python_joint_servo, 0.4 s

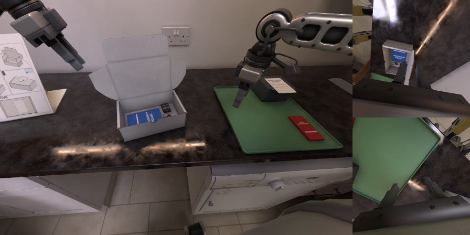R joints 118 68 -114 107 -80 88 0, 411 -334 114, 1 1 -100, -60 80 0, 70. L joints 117 28 -110 60 -51 86 -58, 558 153 231, 2 -32 -95, 100 4 0, 25. Torso joints 420. Base. Head -15 46. Camera 118 -21 394, 67 -18 -72, -26 -96 0
right.servo_j([2.055, 1.190, -1.993, 1.871, -1.394, 1.540, -0.006])
right.gripper.move(0.070)
left.servo_j([2.035, 0.482, -1.915, 1.041, -0.883, 1.502, -1.011])
left.gripper.move(0.025)
torso.move(0.420)
base.move(0.000, 0.000, 0.000)
head.move(-0.267, 0.801)

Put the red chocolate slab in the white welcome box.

right.servo_j([2.085, 1.437, -1.975, 1.836, -1.479, 1.653, 0.052])
head.move(-0.265, 0.800)
